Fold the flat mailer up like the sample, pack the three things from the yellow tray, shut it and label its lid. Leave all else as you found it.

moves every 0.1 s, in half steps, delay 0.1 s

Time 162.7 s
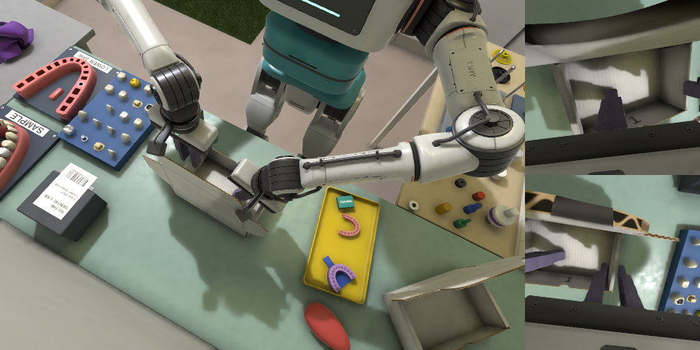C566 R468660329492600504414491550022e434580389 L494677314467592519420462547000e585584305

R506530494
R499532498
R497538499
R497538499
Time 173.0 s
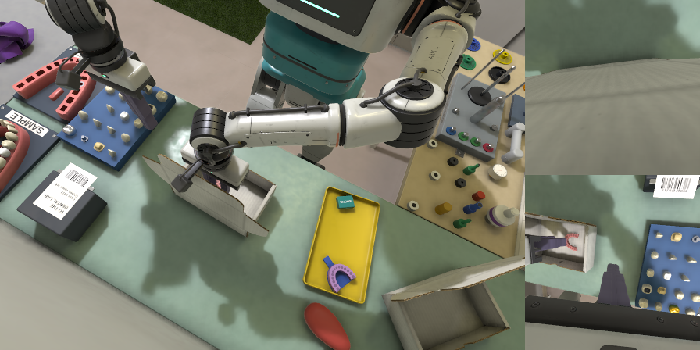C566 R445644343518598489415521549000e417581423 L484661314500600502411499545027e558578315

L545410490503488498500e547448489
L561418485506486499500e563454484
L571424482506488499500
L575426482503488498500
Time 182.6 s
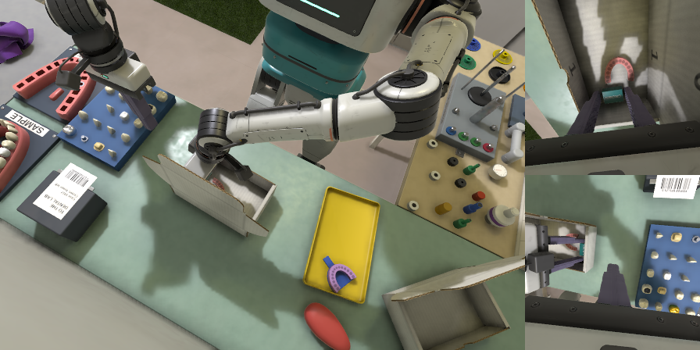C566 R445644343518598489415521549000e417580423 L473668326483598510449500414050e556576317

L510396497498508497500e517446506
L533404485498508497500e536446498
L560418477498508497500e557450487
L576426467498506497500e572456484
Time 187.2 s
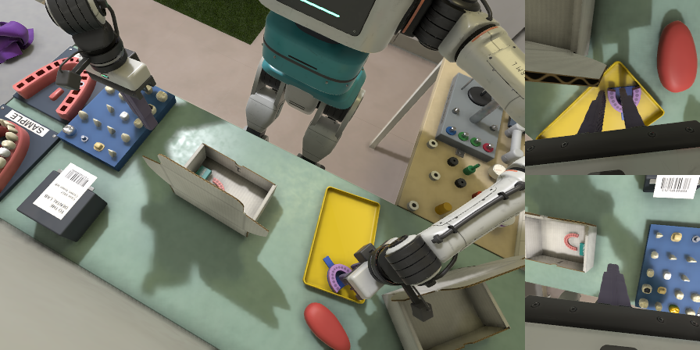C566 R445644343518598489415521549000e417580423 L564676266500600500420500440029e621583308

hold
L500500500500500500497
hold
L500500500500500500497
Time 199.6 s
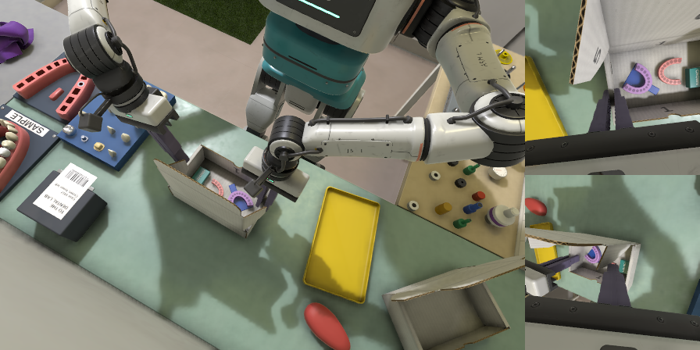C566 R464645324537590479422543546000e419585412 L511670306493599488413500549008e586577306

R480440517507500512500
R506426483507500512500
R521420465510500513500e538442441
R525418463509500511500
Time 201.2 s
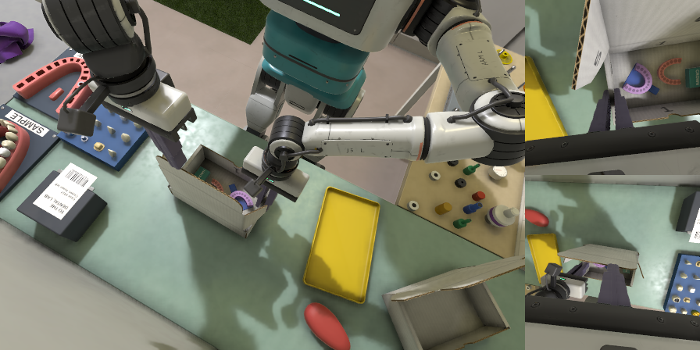C566 R470615308515598490415518550000e442565386 L511670306493599488413500549008e586577306

R521546536e470508524
R518564531
R514582524
R509600516
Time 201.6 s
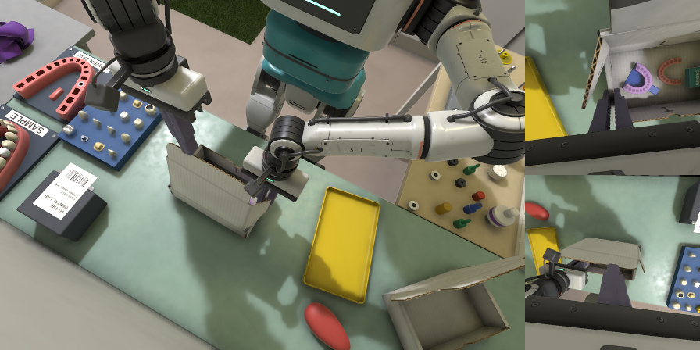C566 R475617315514598488415519549000e437565392 L511670306493599488413500549008e585577306

R501602502
R500554496
R497538490
R493534483 L501518502502502499518
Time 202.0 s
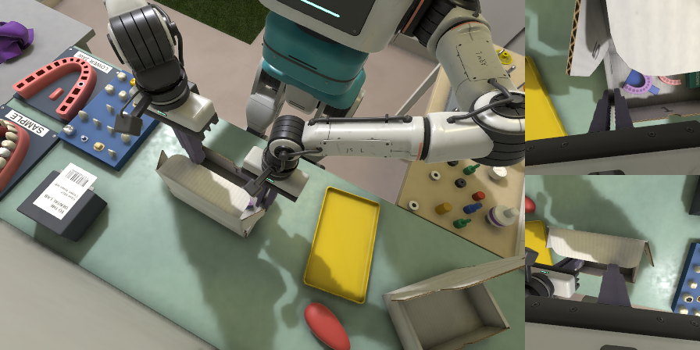C566 R475633316515599491415517550000e435572390 L511670306493599487413500549008e586577306

R500508496
R507474508
R506446506
R500436500
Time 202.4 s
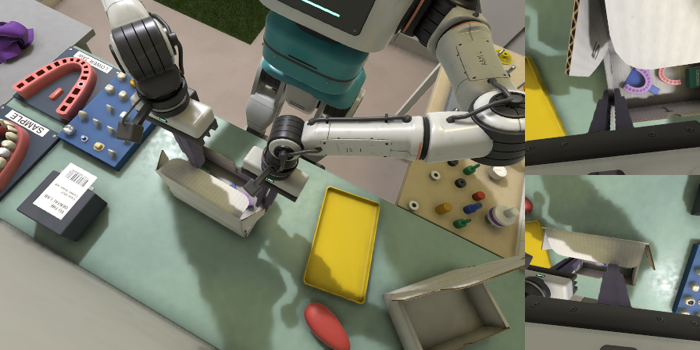C566 R475631316515598491415517550000e435570391 L512671306494599488413501550023e585577306

R500428500 L499500498
R501430509e512464505
R489458513499500498500e497476515
R472490516498500497500 L500494500501500502500
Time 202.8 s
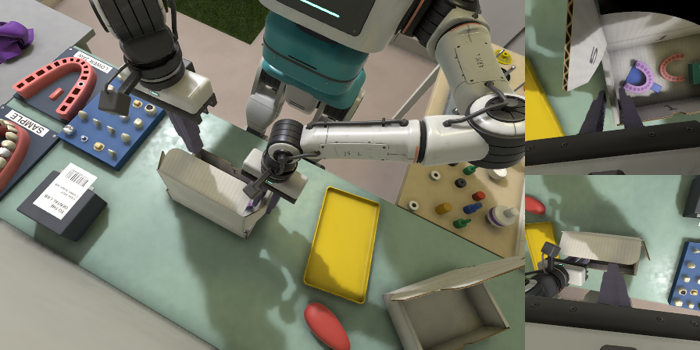C566 R475617317515598491415518550000e437564392 L511672306494599488414500550026e585578306

R460506519498500497500 L500468500504496507500
R456508521497500495500 L501438502507490512500
R455506522497500495500 L505418504511486515500
R453506523499500494500 L509410508514486515540e557468506
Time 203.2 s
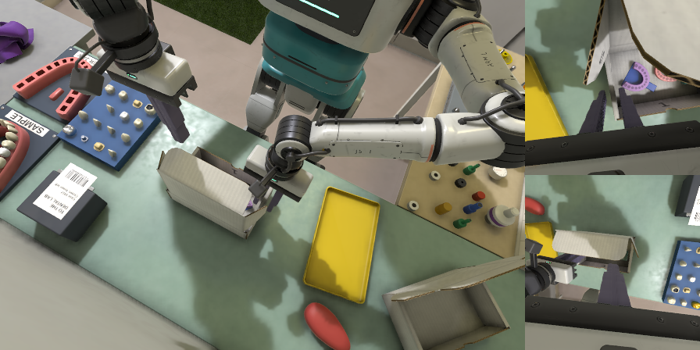C566 R467617321519598489416522549000e430567400 L512662306488599491411493546026e593574306

R453506523499500494500 L518410515512486516540
R453506523497500495500 L525412520512486516540
R453508523497500495500 L521412516514486515540
R455514522496500493500 L509408504514486515540
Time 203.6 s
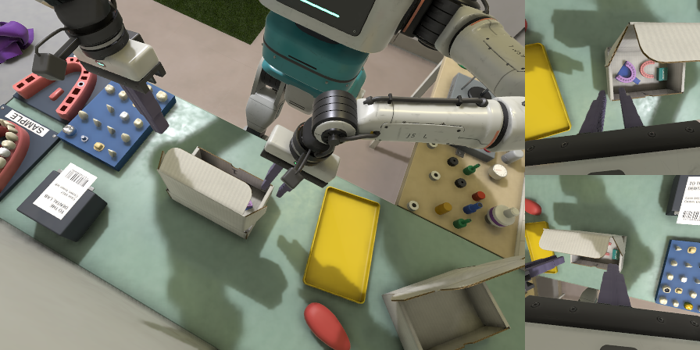C566 R456618327523596487417526549000e424570408 L516643309476597498409478535032e608569308

R462524518495500491500 L489412485514486515540e527484510
R470534513495500491500 L470418469512486516540e504484507
R483544507495500491500 L459424457511488515540e487488501
R497550499494500490500 L455438454511488515540e476494498
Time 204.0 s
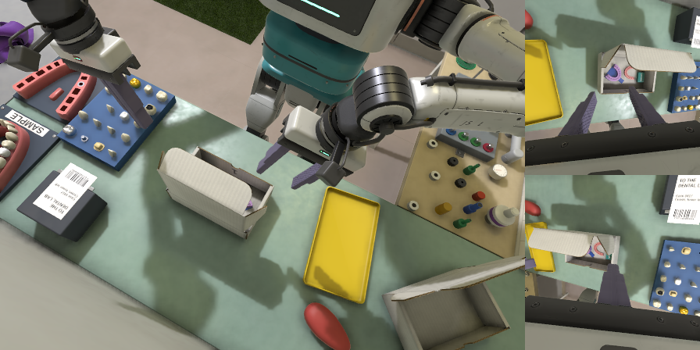C566 R449624330529594483419533548000e420576415 L512624305464593504409464522070e610566309

R506552494494500490500 L453488455509490511540
R510550494497500490500 L455540459504494507525
R509542492496500493500e495516507 L463566468502496503500
R510536494496500493500 L474566478
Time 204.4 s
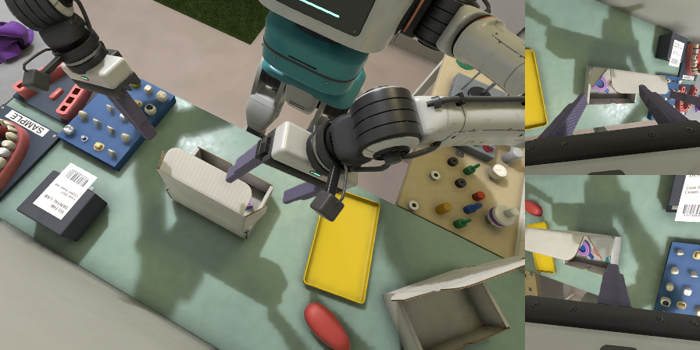C566 R450635329536591480421541546000e418582417 L503624296458590508411457515119e603570307

R506520499 L487540489
R502506499
hold
R500500500
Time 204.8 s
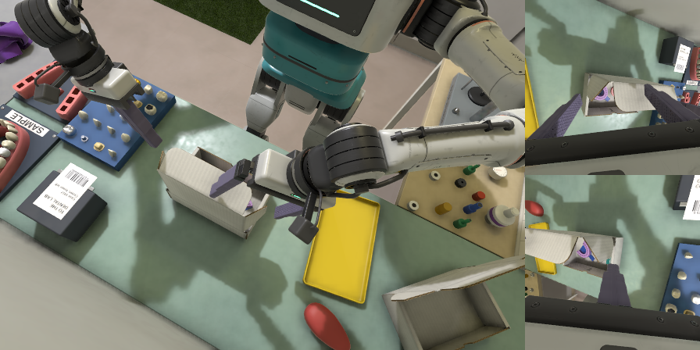C566 R451639328538590478422544546000e418583418 L500631294457590507411457514128e602572306

L500502500
hold
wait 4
R501500502
hold
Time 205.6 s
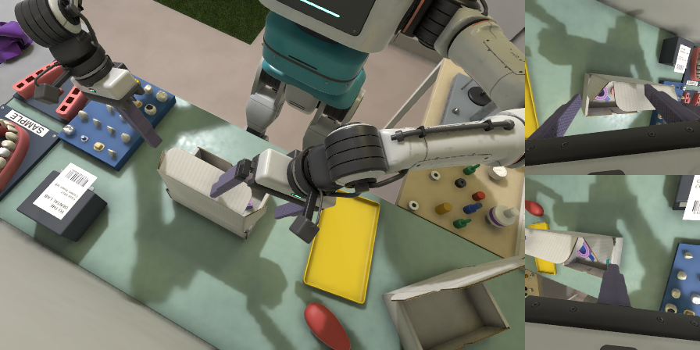C566 R451639328538590478422544546000e418583418 L500631294457590507411457514128e602572306

hold
hold
R505498481500494500500 L486502504499496494500
R512498465499490498500 L475504508497492488500
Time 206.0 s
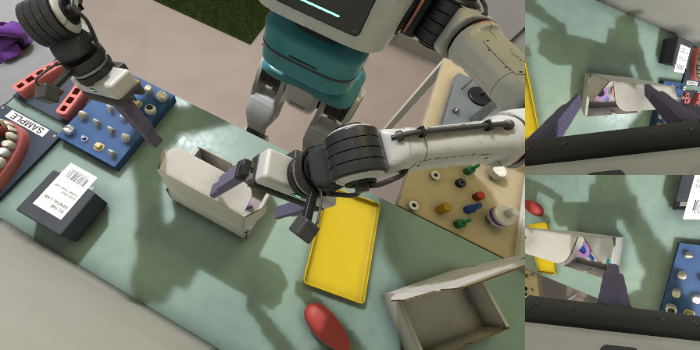C566 R452638327538590479422544544000e418583416 L499631295459591506410458513128e600571306

R522500471499492498500 L469506511497490488500
R530500487 L472504516499490491500
R533498493 L474502520499492494500
R531500494 L476504519499496494500e463484508
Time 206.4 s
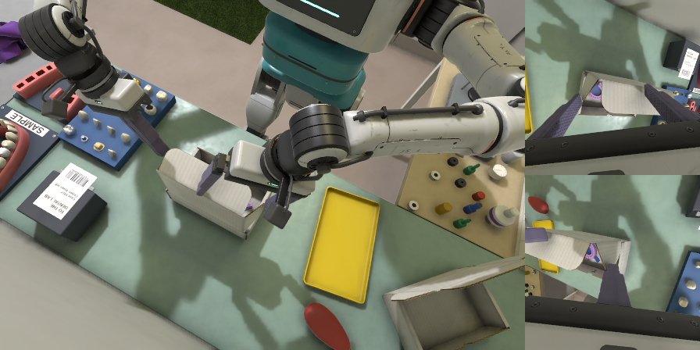C566 R457638323539590480420544541000e420583411 L493632298466594503406466507128e590568307

R525508507 L490510522500500496500
R519516521 L506518531500506500500
R517526529500500500500 L517524537501510506500
R517534534 L521530541502512511500
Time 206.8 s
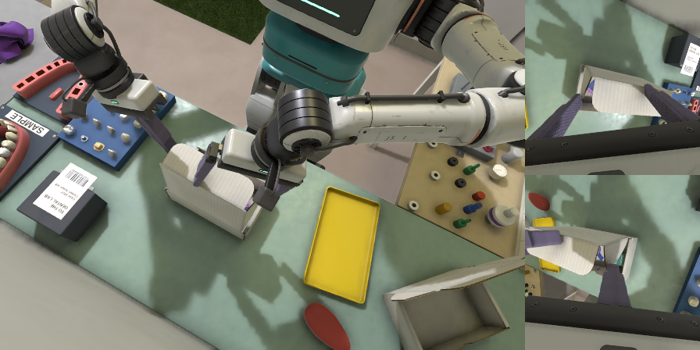C566 R462641326539590480420544541000e419584413 L493635304465594504407465510128e591568307

R516542535 L521538541503516512500
R515544530 L521542541504518514500
R514548524 L519550537503522510500
R509552520e494512517 L517556534503526505500
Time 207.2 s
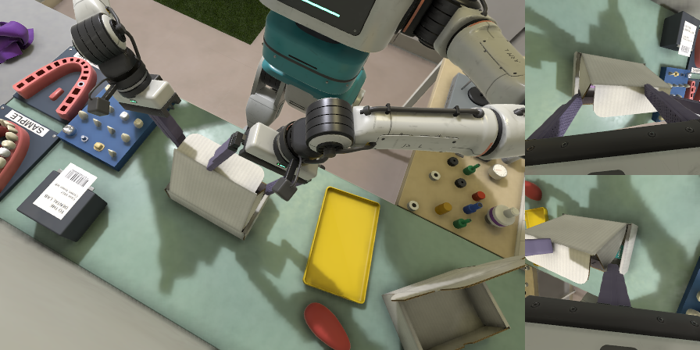C566 R466651333539590480420544541000e417588419 L497642313455589511414454522128e602575305

R506550515 L513556527501526502500
R505542509 L509550520501524502500
R501524506 L508538509503516505500
R495504507 L506528499505508509500
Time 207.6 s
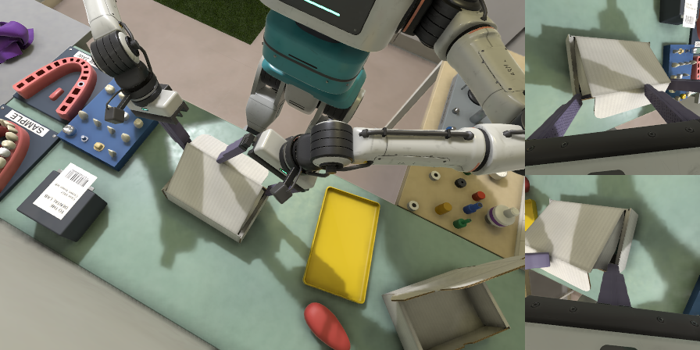C566 R467659336539590480420544541000e416591420 L499651317453586520421449535128e605583304

R497480527496500500500 L507526496505504509500
R505462548489500502500 L505526497503500505500
R520452562488500503500 L504528495501500502500
R539450563488500503500
